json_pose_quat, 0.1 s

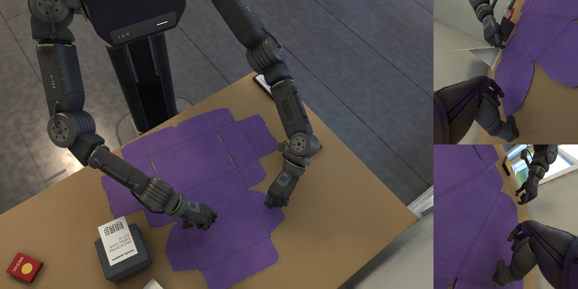R 645 -68 30, 39 -9 -92, 27 96 2, 25, tips 13 13 90, 13 66 91, 5 36 63, -9 34 56, -18 32 50. L 681 174 22, 40 -6 -92, -25 95 -17, 25, tips 13 -13 91, 13 -64 91, 5 -36 62, -8 -34 55, -18 -33 50. Base. Camera 903 -150 1038, -42 21 -88, 43 90 1
{"right": {"position": [0.645, -0.068, 0.030], "rotation": [0.202, 0.134, 0.970, -0.018], "gripper": 0.025, "thumb": [0.013, 0.013, 0.090], "index": [0.013, 0.066, 0.091], "middle": [0.005, 0.036, 0.063], "ring": [-0.009, 0.034, 0.056], "little": [-0.018, 0.032, 0.050]}, "left": {"position": [0.681, 0.174, 0.022], "rotation": [0.196, -0.143, 0.968, -0.059], "gripper": 0.025, "thumb": [0.013, -0.013, 0.091], "index": [0.013, -0.064, 0.091], "middle": [0.005, -0.036, 0.062], "ring": [-0.008, -0.034, 0.055], "little": [-0.018, -0.033, 0.050]}, "base": [0.000, 0.000, 0.000]}

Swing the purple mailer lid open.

{"right": {"position": [0.646, -0.068, 0.027], "rotation": [0.203, 0.134, 0.970, -0.019], "gripper": 0.026, "index": [0.013, 0.065, 0.091], "ring": [-0.009, 0.034, 0.055], "little": [-0.017, 0.032, 0.050]}, "left": {"position": [0.681, 0.174, 0.018], "rotation": [0.195, -0.143, 0.969, -0.058], "thumb": [0.013, -0.014, 0.090], "index": [0.013, -0.065, 0.091], "ring": [-0.009, -0.034, 0.056]}}
